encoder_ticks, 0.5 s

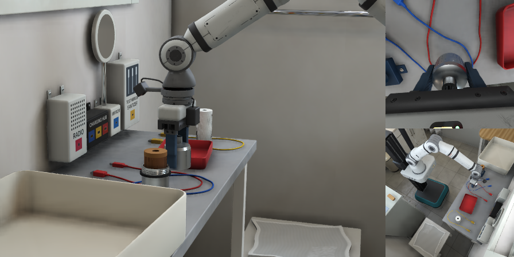R joints -3 46 80 0 55 -167, 694 37 58, -1 0 -100, -17 -99 0, 57. Torso joints 482. Camera 464 1340 429, 15 -96 -23, -99 -15 2
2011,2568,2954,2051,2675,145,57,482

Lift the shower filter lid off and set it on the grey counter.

2012,2606,2963,2050,2627,144,48,482
